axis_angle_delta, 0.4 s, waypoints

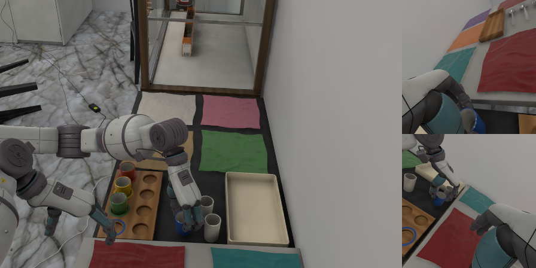R 636 -9 188, 0 0 -100, 100 0 0, 119, tips 21 -14 152, 30 130 154, 6 130 155. L 873 155 70, 0 -1 -100, -59 81 0, 41, tips 22 -25 153, 30 -86 154, 5 -87 154. Base. Camera 903 -613 927, 1 81 -58, 100 3 5

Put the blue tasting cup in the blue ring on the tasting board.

right position: 0.0 0.0 0.0
left position: -3.3 -0.1 4.1; rotation: 0.00 -0.01 1.00 3.8; gripper: 2.6; thumb: 0.1 -0.8 -0.1; index: 0.0 0.5 -0.1; middle: 0.0 0.4 -0.1
